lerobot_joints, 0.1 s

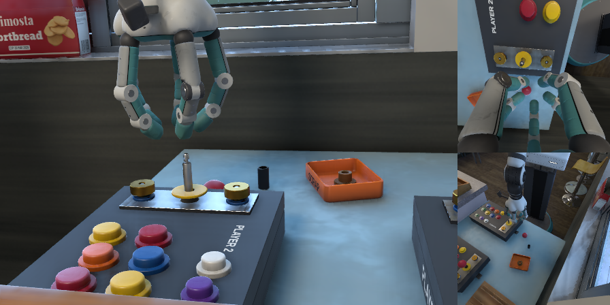R joints -5 36 112 0 32 -112, 549 40 924, 0 0 -100, -46 89 -1, 36, tips 0 -26 146, 24 -8 146, 15 20 146, -15 21 146, -25 -8 146. Torso joints 765. Base. Camera 619 -515 1050, -2 96 -28, 100 1 -5
{"j1.pos": -4.8, "j2.pos": 35.7, "j3.pos": 111.7, "j4.pos": -0.5, "j5.pos": 32.3, "j6.pos": -112.5, "grip.pos": 23, "thumb_x.pos": 0.0, "thumb_y.pos": -26.0, "thumb_z.pos": 146.0, "index_x.pos": 24.4, "index_y.pos": -8.4, "index_z.pos": 145.8, "middle_x.pos": 15.3, "middle_y.pos": 20.4, "middle_z.pos": 145.9, "ring_x.pos": -14.6, "ring_y.pos": 21.4, "ring_z.pos": 145.8, "little_x.pos": -24.7, "little_y.pos": -7.6, "little_z.pos": 145.8, "t1.pos": 765.2, "forward.pos": 0.0, "left.pos": 0.0, "turn_left.pos": 0.0}

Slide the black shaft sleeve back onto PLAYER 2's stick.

{"j1.pos": -8.9, "j2.pos": 40.3, "j3.pos": 103.2, "j4.pos": -0.1, "j5.pos": 36.2, "j6.pos": -109.9, "grip.pos": 24, "thumb_x.pos": 0.0, "thumb_y.pos": -26.8, "thumb_z.pos": 145.9, "index_x.pos": 25.0, "index_y.pos": -8.5, "index_z.pos": 146.0, "middle_x.pos": 15.5, "middle_y.pos": 20.9, "middle_z.pos": 146.1, "ring_x.pos": -15.5, "ring_y.pos": 22.2, "ring_z.pos": 146.0, "little_x.pos": -25.7, "little_y.pos": -8.4, "little_z.pos": 146.4, "t1.pos": 765.1, "forward.pos": 0.1, "left.pos": 0.0, "turn_left.pos": 0.0}
